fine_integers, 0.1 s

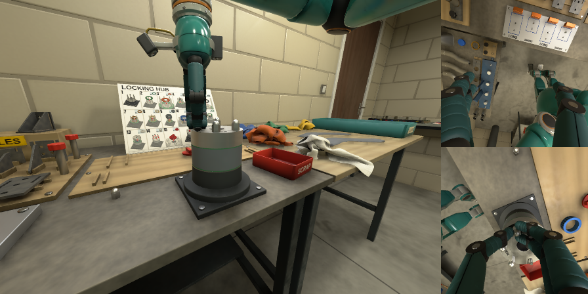R 409 -201 998, 0 0 -100, 87 -49 0, 1, tips 0 -9 145, 12 9 146, -12 8 147. L 339 403 1262, 0 0 -100, 0 -100 0, 126, tips 0 75 145, 12 -74 147, -12 -74 147. Base. Head -40 15. Camera 175 -60 1021, 74 -62 -26, -64 -77 0
40901,-20070,99806,27119,15790,-18,68,0,-924,14545,1151,898,14613,-1151,810,14671,33890,40318,126249,31413,5,58,12610,0,7513,14545,1151,-7404,14655,-1151,-7405,14655,0,0,0,-6976,2617

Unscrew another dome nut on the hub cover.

40959,-20242,99815,22299,22080,-2,18,0,103,14053,1152,297,14381,-1151,97,14392,33896,40284,126290,31414,4,67,12610,0,7513,14545,1152,-7404,14655,-1151,-7405,14655,4,-12,-1,-6972,2616
